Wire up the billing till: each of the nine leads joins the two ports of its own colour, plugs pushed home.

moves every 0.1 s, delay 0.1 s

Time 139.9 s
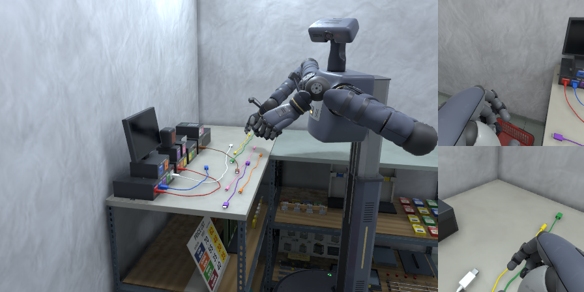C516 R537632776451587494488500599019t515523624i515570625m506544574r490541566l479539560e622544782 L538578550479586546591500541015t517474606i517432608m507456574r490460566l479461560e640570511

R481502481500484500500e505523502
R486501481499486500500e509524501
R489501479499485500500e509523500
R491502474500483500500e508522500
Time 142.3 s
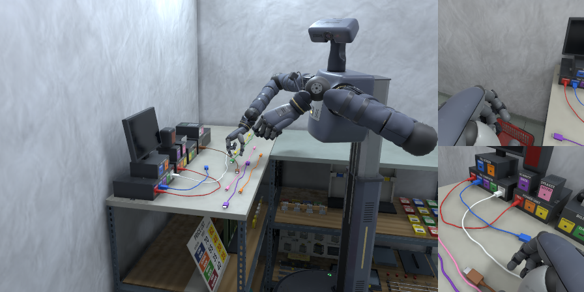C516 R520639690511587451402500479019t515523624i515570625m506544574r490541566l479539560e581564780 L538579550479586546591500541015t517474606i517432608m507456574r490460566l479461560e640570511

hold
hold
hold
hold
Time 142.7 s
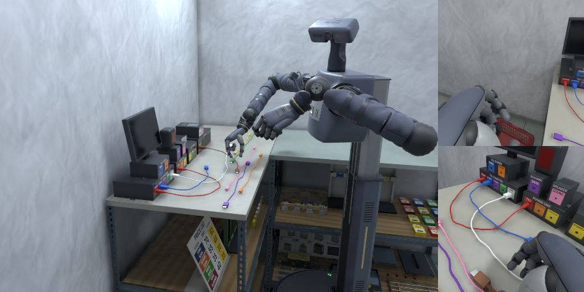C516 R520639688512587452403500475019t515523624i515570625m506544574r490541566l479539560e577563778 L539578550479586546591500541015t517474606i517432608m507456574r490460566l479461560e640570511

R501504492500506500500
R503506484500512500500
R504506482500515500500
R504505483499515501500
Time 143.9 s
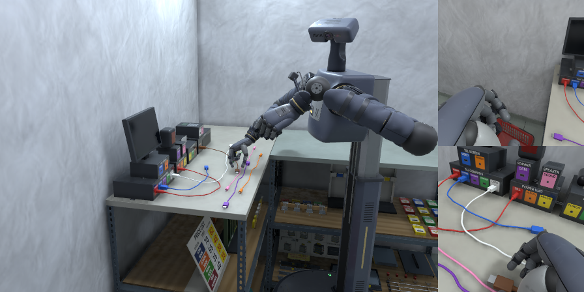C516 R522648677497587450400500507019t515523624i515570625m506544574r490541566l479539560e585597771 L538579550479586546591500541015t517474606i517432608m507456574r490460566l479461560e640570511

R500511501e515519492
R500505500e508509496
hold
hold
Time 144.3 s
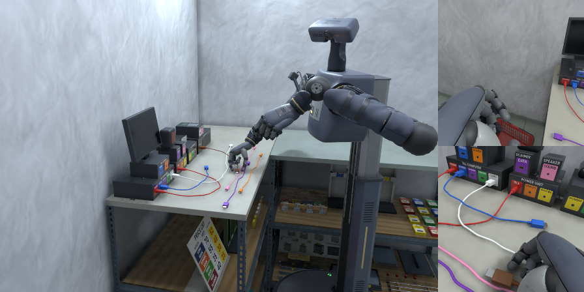C516 R522652677496587450400500508018t515524624i515570625m506544574r490541566l479539560e592606768 L538578550479586546591500541015t517474606i517432608m507456574r490460566l479461560e640570511

hold
Rt500505500i500495500
hold
Ri500495500
Rt499505500i500495500
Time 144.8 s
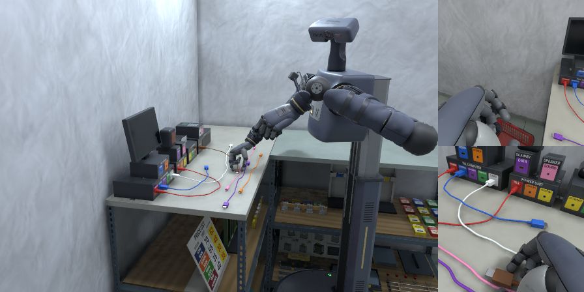C516 R522652677496587450400500508013t516527624i515566626m506544574r490541566l479539560e592606768 L539579550479586546591500541015t517474606i517432608m507456574r490460566l479461560e640570511

Rt499504500i500495500
Rt499504500i500494500
Rt499505500i501494500
Rt499506500i500499500
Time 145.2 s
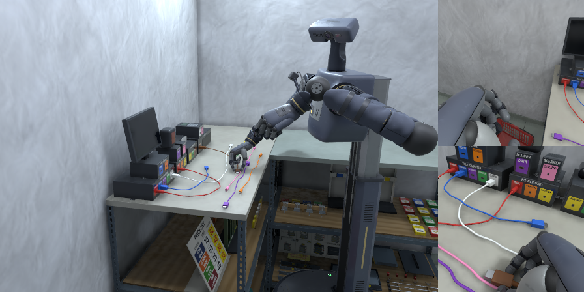C516 R522652677496586450400500508008t516530625i515562626m506544574r490541566l479539560e592606768 L539578550479586546591500541015t517474606i517432608m507456574r490460566l479461560e640570511

Rt500506498i501494498
Rt500512496i502487496m500500498r500500498l500500498
Rt501517494i503481494m500500497r500500497
Rm500500497l501500497
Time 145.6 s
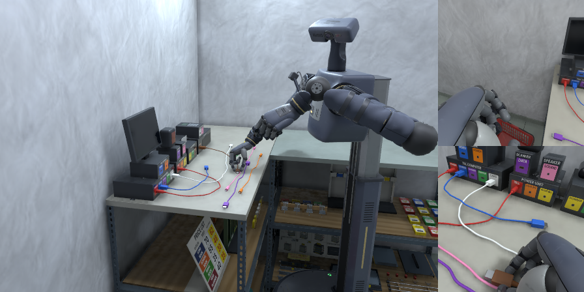C516 R522652677496586450400500508006t516531625i516560626m506544573r490541565l479539559e592606768 L538579550479586546591500541015t517474606i517432608m507456574r490460566l479461560e640570511

R500499500m500500497r500500497
R500494501m500500497r500500497l501500498
R498484503t500515496i502485495m500500497l500500498
R493470511t500510498i502489497m500500497r500500497l500500498
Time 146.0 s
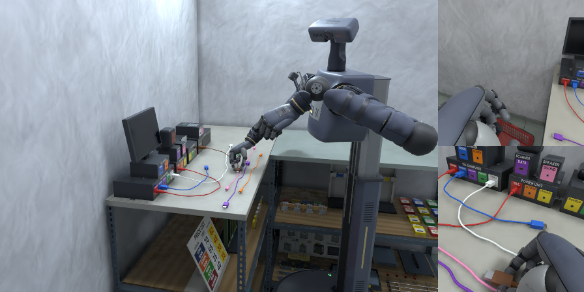C516 R522650677496587450400500508006t516531625i516559626m507544570r490540561l479539556e592606768 L538579550479586546591500541015t517474606i517432608m507456574r490460566l479461560e640570511

R488463521t500509498i502491497m500500497l500500498
R481471532m500500497r500501498l500501498
R476484539499501500500i501491497
R476493540499507500500
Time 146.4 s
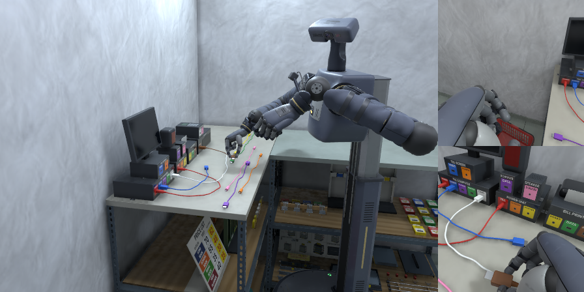C516 R515637688496587450400500508007t515530625i516560626m507544566r491541559l479540553e590593775 L538579550479586546591500541015t517474606i517432608m507456574r490460566l479461560e640570511

R479498536500513500500
R485500528501517500500
R489500521501518501500
R491500516500518501500t501511497i502490497r499501499
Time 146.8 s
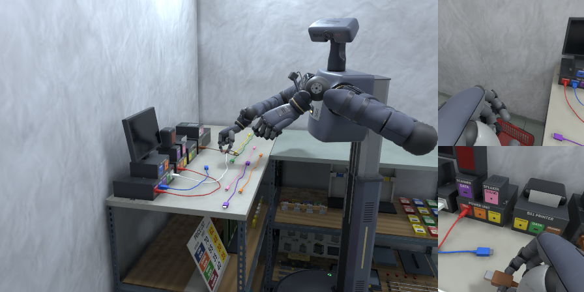C516 R505636704484586452405499531007t515530625i516560626m507544565r491541558l479540553e592587778 L538578550479586546591500541015t517474606i517432608m507456574r490460566l479461560e640570511

R493501514500518500500t500510498i501491498
R494500512501519500500
R494500511501519500500
R494500510501518500500t501510497i502489496
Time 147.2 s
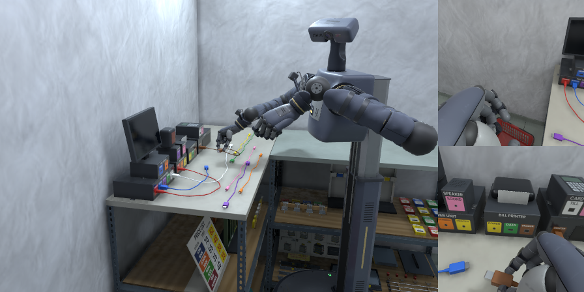C516 R502636710471587459418499557006t515531625i515560627m507544565r490542558l479541553e591593775 L538578550479586546591500541015t517474606i517432608m507456574r490460566l479461560e640570511

R494500508501517500500t501509498i502490497e487504496
R495500506500514500500t501509497e477481503
R496500508500511500500e476471505
R497500508501511500500e482479503
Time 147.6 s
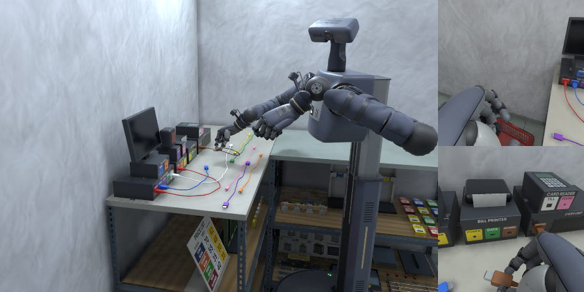C516 R499637713463587467432499573007t516531625i516560626m507544565r490542558l479541553e583589775 L538579550479586546591500541015t517474606i517432608m507456574r490460566l479461560e640570511

R497500508501512500500e484491497
R496500508500515500500e485500494
R495501509500517499500
R494501510500518499500
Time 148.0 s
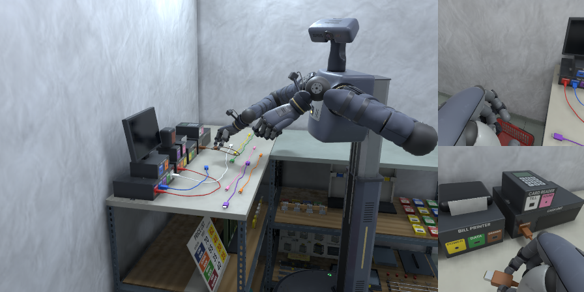C516 R497636718456587476450499587007t516531625i516560626m507544565r490542558l479541553e577588773 L538578550479586546591500541015t517474606i517432608m507456574r490460566l479461560e640570511

R493501509501518500500
R493502508501518500500
R494504506500519500500
R494506505500519500500e481508484
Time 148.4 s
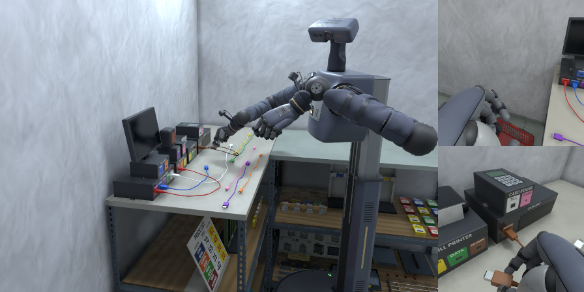C516 R494637722452587488473498596007t516531625i516560626m507544565r490542558l479541553e572592768 L538578550479586546591500541015t517474606i517432608m507456574r490460566l479461560e640570511

R493507504501518500500e477500485
R493508503501518499500e476497484
R493509501500518499500e477498483
R493510500500518500500e477497482
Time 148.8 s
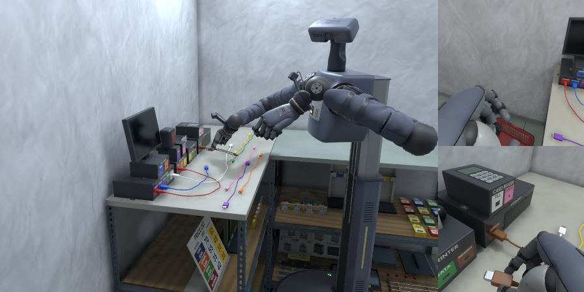C516 R491641724451587504505498600007t516531625i516560626m507544565r490542558l479541553e560594759 L538578550479586546591500541015t517474606i517432608m507456574r490460566l479461560e640570511

R490511501501518500500e477497481
R485511503501517500500e478498479
R482509504500512499500e482497482
R481505504500506499500e485491488
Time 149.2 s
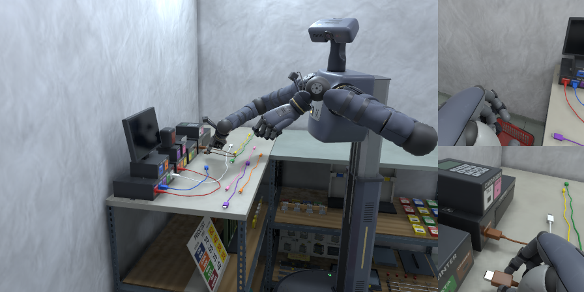C516 R486646725453587516527497596007t515531625i516560626m507544565r490542558l479541553e553593753 L538579550479586546591500541015t517474606i517432608m507456574r490460566l479461560e640570511

R485502504t501510498i501490497e490491494
R493500502t501509498e496496498
hold
R500500500
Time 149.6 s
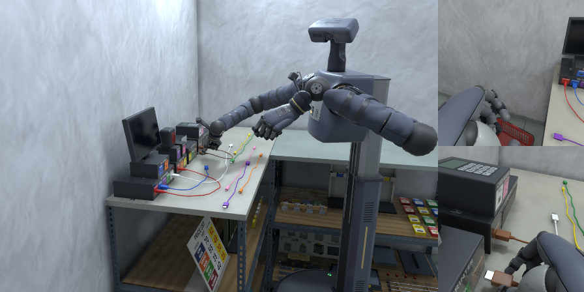C516 R481647726455587517530497595007t516530625i516560626m507544565r490542558l479541553e548590749 L538579550479586546591500541015t517474606i517432608m507456574r490460566l479461560e640570511

hold
R499500501500500501500
R498500502e500496502
R497499503500500501500e498492502
R497499502e498493501
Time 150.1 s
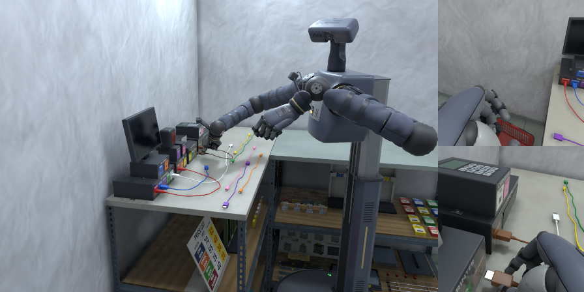C516 R480647727454587517530497595007t516530625i516560626m507544565r490542558l479541553e548589749 L538578550479586546591500541015t517474606i517432608m507456574r490460566l479461560e640570511

R498500501e498496500
R499500500
hold
hold
